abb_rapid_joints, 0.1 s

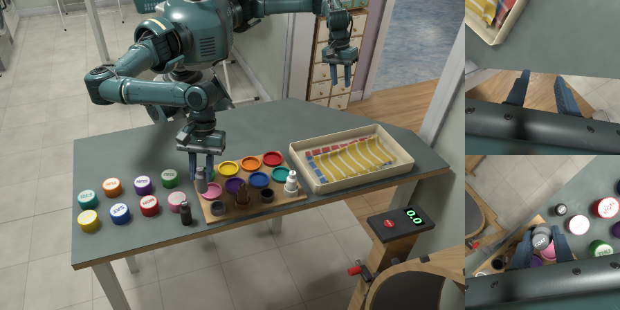R joints 108 67 -98 86 -101 95 -102, 501 -480 157, 14 -26 -95, -87 -49 0, 29. L joints 95 36 -83 91 83 -91 -38, 544 159 144, 25 -1 -97, -97 5 -25, 39. Torso joints 293. Base. Camera 1006 -916 822, -50 55 -67, 75 66 -2
T_ROB_R: MoveAbsJ [107.9,66.6,-98.3,86.2,-100.8,95.5,-102.0], vmax, fine, tool0;
T_ROB_R: g_MoveTo 28.7;
T_ROB_L: MoveAbsJ [94.9,35.9,-82.9,91.4,83.0,-91.2,-38.1], vmax, fine, tool0;
T_ROB_L: g_MoveTo 38.9;
Set_torso [292.6];
Set_base [0.0,0.0,0.0];

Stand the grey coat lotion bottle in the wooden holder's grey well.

T_ROB_R: MoveAbsJ [105.4,63.5,-98.6,85.6,-100.9,93.3,-99.4], vmax, fine, tool0;
T_ROB_R: g_MoveTo 23.9;
Set_base [0.0,0.1,0.0];
